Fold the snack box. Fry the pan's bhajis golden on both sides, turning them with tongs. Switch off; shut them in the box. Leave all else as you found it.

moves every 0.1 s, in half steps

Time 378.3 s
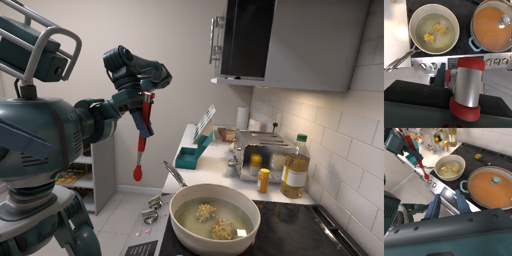C514 R450529313554561558573500432036e355528265 L473542379540591486467500406013e466501459

hold
hold
hold
hold
hold
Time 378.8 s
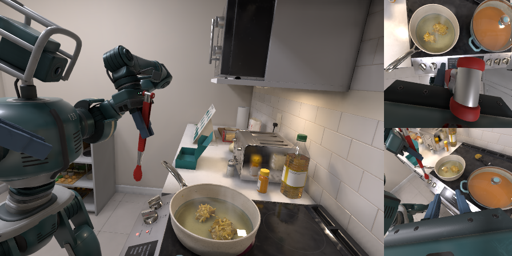C514 R450529313554561558573500432036e355528265 L473542379540591486467500406013e466501459

hold
hold
hold
hold
hold
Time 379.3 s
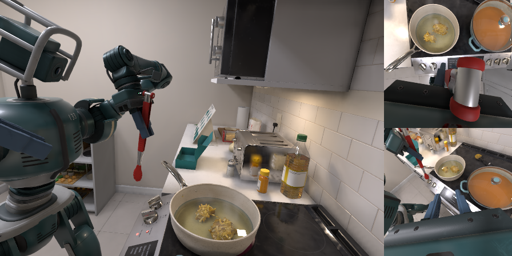C514 R450529313554561558573500432036e355528265 L473542379540591486467500406013e466501459

hold
hold
hold
hold
hold
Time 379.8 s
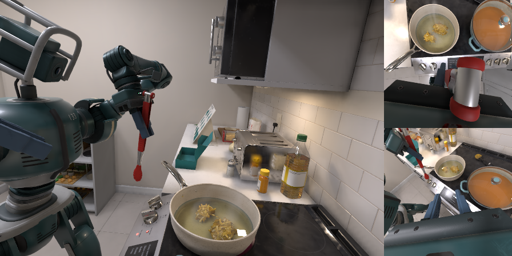C514 R450529313554561558573500432036e355528265 L473542379540591486467500406013e466501459

hold
hold
hold
hold
hold
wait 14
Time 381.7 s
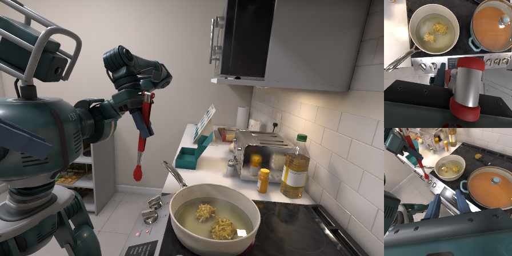C514 R450529313554561558573500432036e355528265 L473542379540591486467500406013e466501459

hold
hold
hold
hold
hold
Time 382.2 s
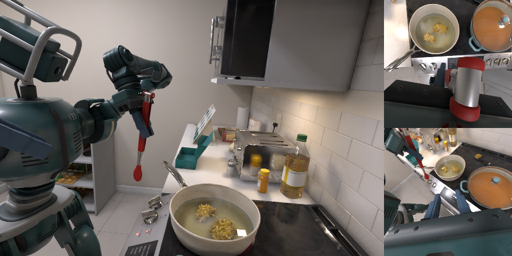C514 R450529313554561558573500432036e355528265 L473542379540591486467500406013e466501459

hold
hold
hold
hold
hold
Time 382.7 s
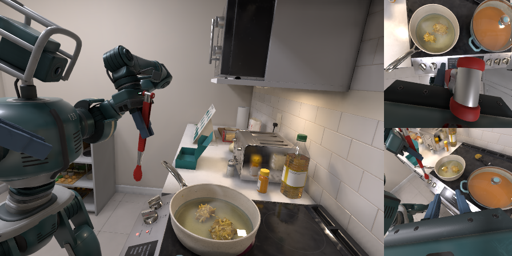C514 R450529313554561558573500432036e355528265 L473542379540591486467500406013e466501459

hold
hold
hold
hold
hold
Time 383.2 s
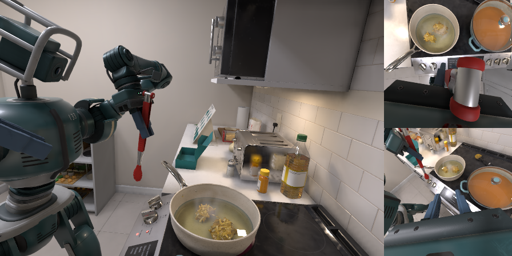C514 R450529313554561558573500432036e355528265 L473542379540591486467500406013e466501459

hold
hold
hold
hold
hold
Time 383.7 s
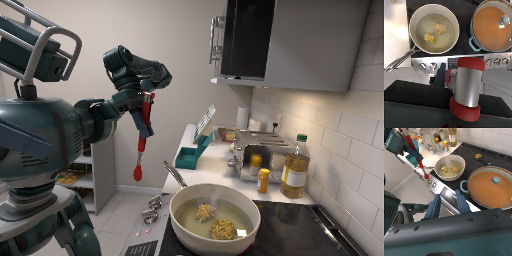C514 R450529313554561558573500432036e355528265 L473542379540591486467500406013e466501459

hold
hold
hold
hold
hold
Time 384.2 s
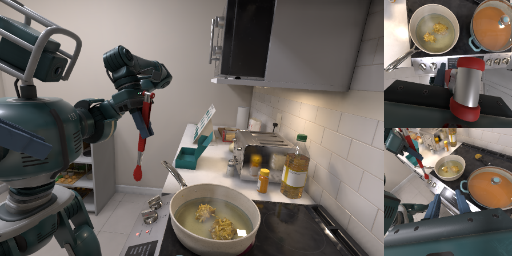C514 R450529313554561558573500432036e355528265 L473542379540591486467500406013e466501459

hold
hold
hold
hold
hold
